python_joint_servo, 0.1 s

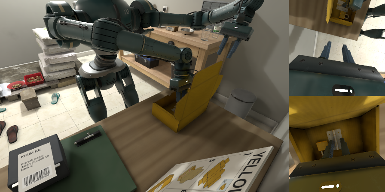R joints 95 -8 -111 70 -97 74 79, 508 80 869, 30 -11 -95, 2 -99 12, 23. L joints 86 50 -62 74 -82 108 -61, 523 308 1054, -3 -31 -95, -100 -2 4, 36. Torso joints 363. Base. Camera 797 -393 1286, -61 53 -59, 64 77 3
right.servo_j([1.658, -0.137, -1.937, 1.226, -1.686, 1.299, 1.373])
right.gripper.move(0.023)
left.servo_j([1.508, 0.868, -1.076, 1.286, -1.426, 1.882, -1.058])
left.gripper.move(0.036)
torso.move(0.363)
base.move(0.000, 0.000, 0.000)

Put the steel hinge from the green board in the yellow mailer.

right.servo_j([1.766, -0.054, -1.871, 1.350, -1.629, 1.373, 1.374])
left.servo_j([1.509, 0.867, -1.076, 1.285, -1.427, 1.882, -1.057])
